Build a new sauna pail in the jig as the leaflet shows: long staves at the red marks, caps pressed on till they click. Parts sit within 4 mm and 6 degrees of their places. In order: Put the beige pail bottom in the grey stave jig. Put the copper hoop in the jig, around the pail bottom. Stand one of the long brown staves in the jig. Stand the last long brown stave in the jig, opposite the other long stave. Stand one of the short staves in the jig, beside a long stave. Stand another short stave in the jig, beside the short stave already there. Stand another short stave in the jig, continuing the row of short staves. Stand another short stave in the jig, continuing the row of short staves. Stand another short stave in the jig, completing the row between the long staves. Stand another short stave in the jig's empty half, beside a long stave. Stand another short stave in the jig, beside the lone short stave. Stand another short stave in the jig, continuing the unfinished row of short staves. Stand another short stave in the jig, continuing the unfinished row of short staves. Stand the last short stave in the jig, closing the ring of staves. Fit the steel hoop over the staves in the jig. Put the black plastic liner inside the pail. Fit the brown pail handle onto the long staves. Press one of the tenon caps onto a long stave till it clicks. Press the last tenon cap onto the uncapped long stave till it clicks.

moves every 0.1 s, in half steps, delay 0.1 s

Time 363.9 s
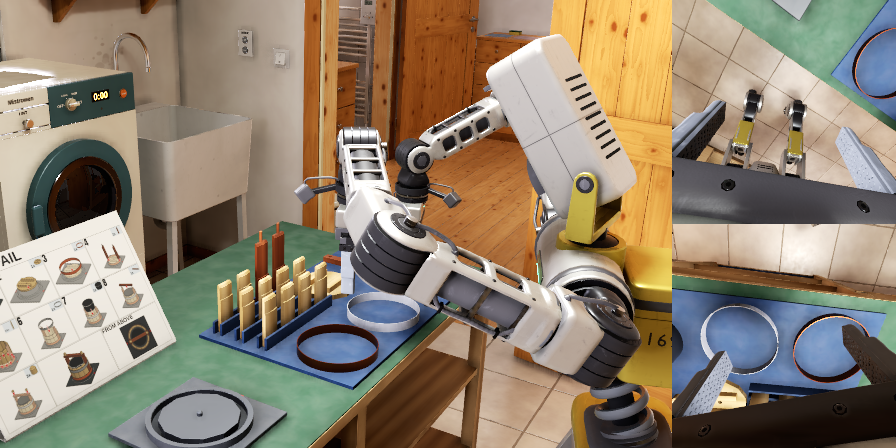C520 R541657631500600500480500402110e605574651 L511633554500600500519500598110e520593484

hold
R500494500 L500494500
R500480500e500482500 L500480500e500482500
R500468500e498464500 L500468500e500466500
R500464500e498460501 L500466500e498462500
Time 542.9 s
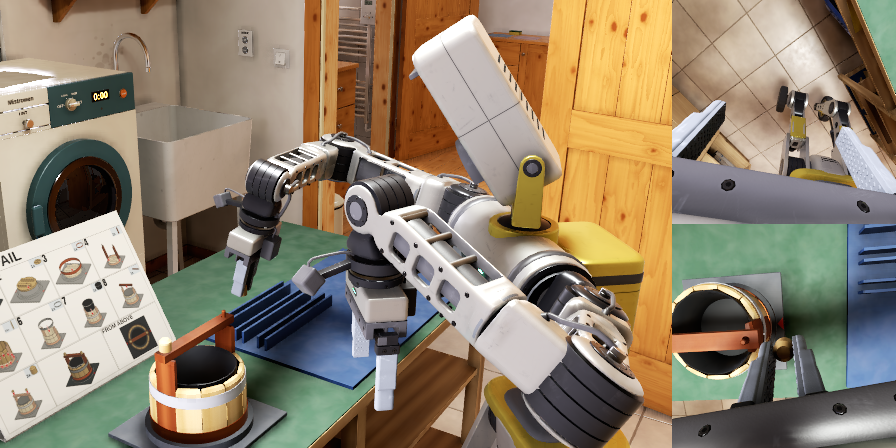C520 R460650575477597511538499593019e502605635 L513625462500600500481500598110e559598413

R486492474
hold
hold
hold
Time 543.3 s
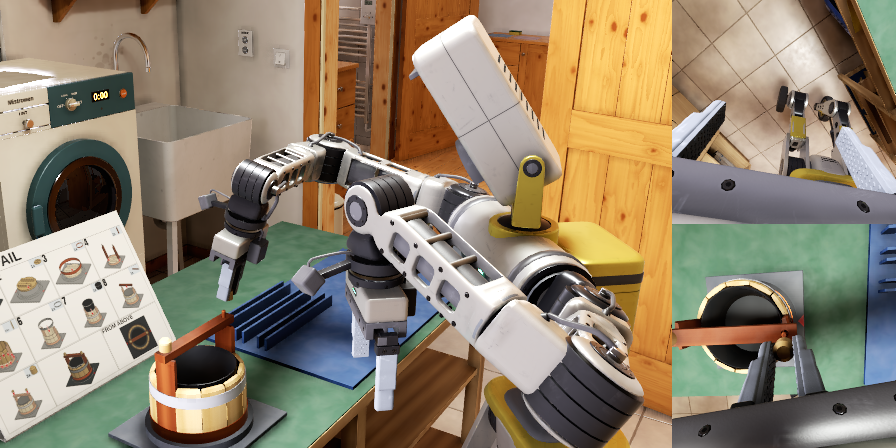C520 R456648568476596510537500593019e497603628 L514625462500600500481500598110e559598413

R496510501
R491520504498498500500
R491526504
R493524504
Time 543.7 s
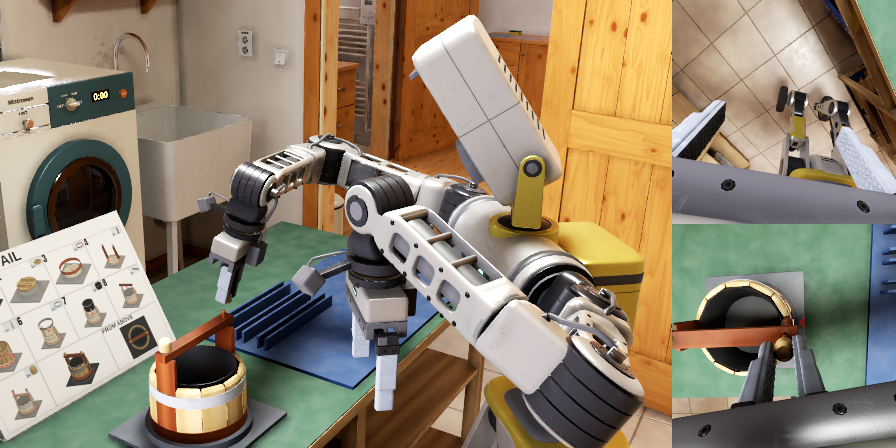C520 R455650568476597509536500593019e497604629 L514625462500600500481500598110e559598413

R498520501
R500514502
R500514500
R500516500
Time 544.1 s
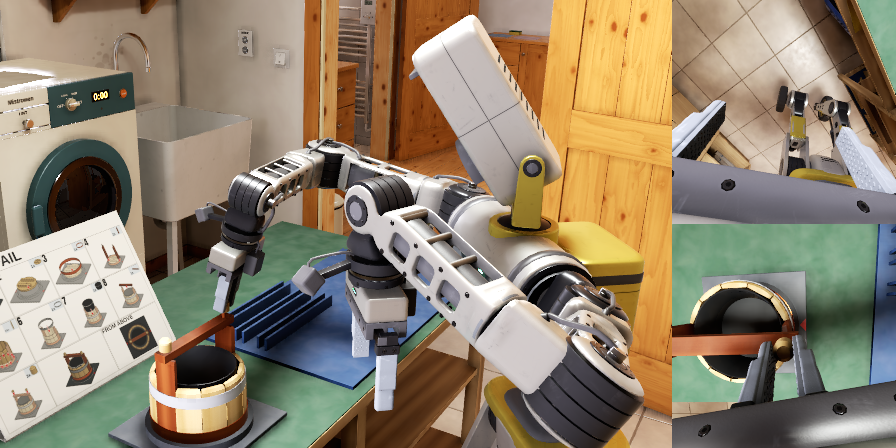C520 R454655568476597509536501593019e497606629 L514625462500600500481500598110e559598413

R500512500
hold
hold
R500500500500500498510
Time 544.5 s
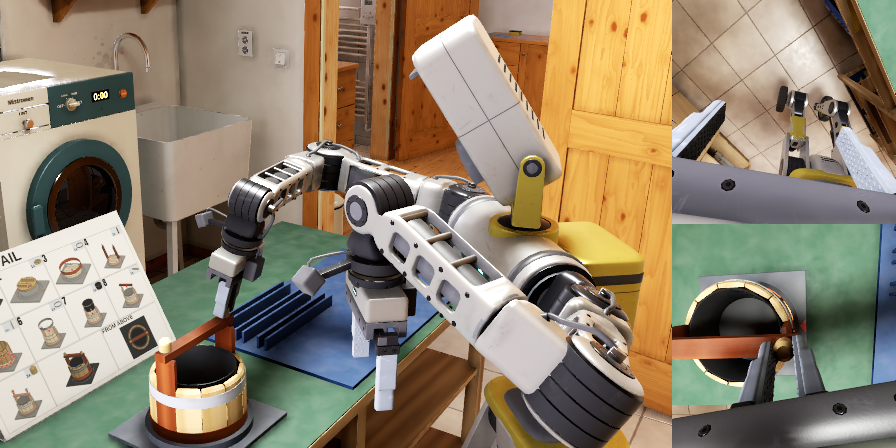C520 R454657569476597509536500593019e497607629 L514625462500600500481500598110e559598413

hold
R500500500500500500500
hold
R500498500
R500484498496500491500
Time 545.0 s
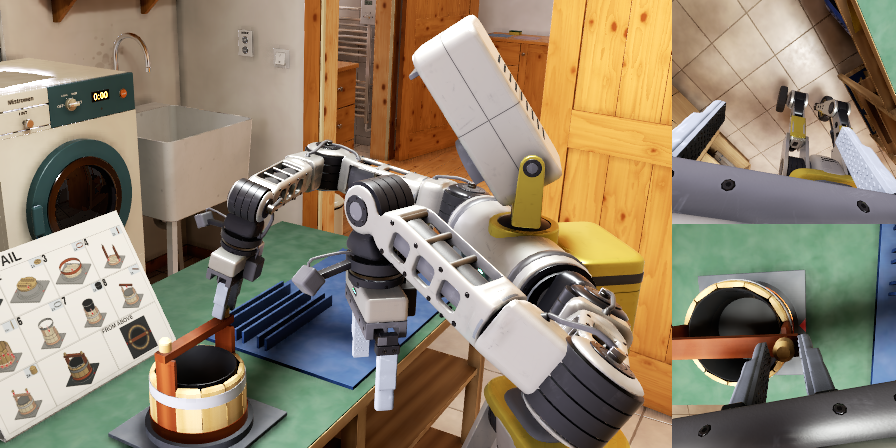C520 R454657569476597509536500593029e497607629 L514625462500600500481500598110e559598413

R500472498493500480500
R500478500489500470500
R502488499486500466471
R502496499490500475500
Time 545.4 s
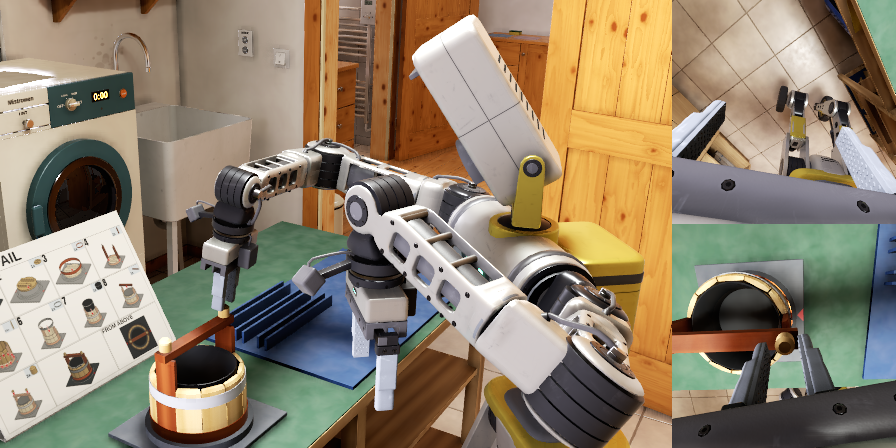C520 R455653568486599505536500593029e497606628 L514625462500600500481500598110e559598413

hold
hold
R500502500
R500508502
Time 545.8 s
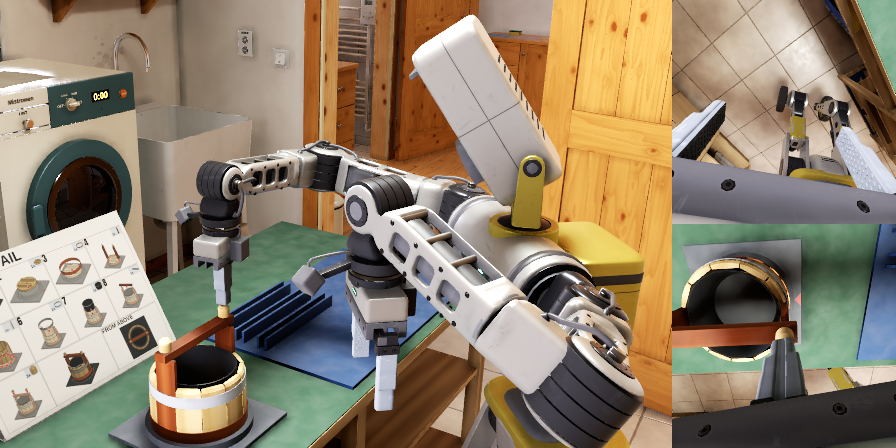C520 R455652568500600499536501593000e496607627 L514625462500600500481500598110e559598413

R500516502
R500522500
R500526500
R500526502
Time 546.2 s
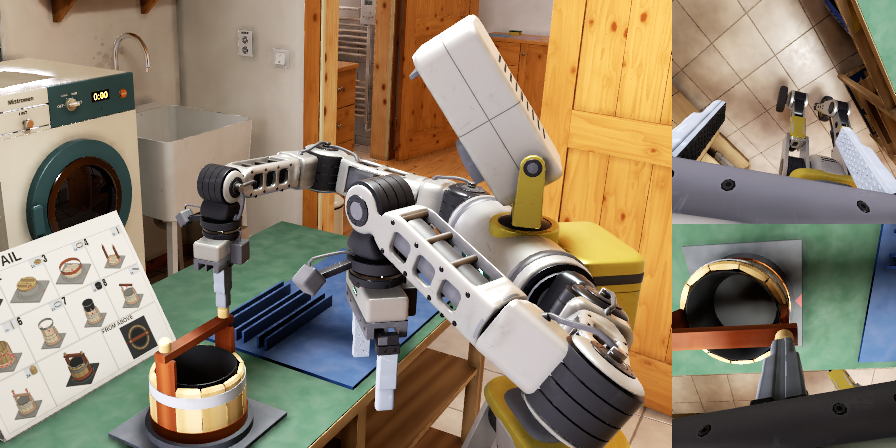C520 R455654568499600499536501593000e496608627 L514625462500600500481500598110e559598413

hold
hold
R501510502
R501494502502500499515
R501478502502500500500
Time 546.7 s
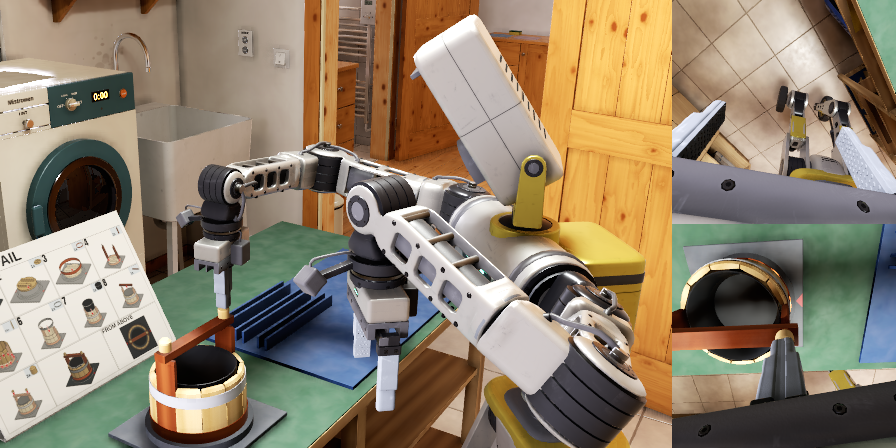C520 R455654568499600499536501593000e496608627 L514625462500600500481500598110e559598413

R505460503502500507540
R517440506509500523532e515462514
R530426513515500539530
R545424519522500555500
